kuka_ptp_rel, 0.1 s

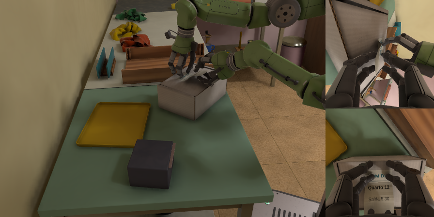R joints -19 -6 71 35 138 113 -95, 550 -59 118, 15 -4 -99, -24 -97 0, 28, tips 18 -22 147, 18 22 146, -18 22 147, -18 -21 146. L joints -40 -48 52 91 143 44 22, 457 -33 139, 80 -33 -49, 48 -12 87, 13, tips 19 14 146, 18 -15 146, -18 -16 147, -18 15 146. Torso joints 766. Base. Camera 151 911 615, 38 -75 -54, -91 -42 -5

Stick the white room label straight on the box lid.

R: GRIP(27.9)
L: PTP_REL {A1 -1.29, A2 -1.32, A3 -0.52, A4 1.47, A5 -1.82, A6 0.32, A7 2.01}
L: GRIP(12.6)
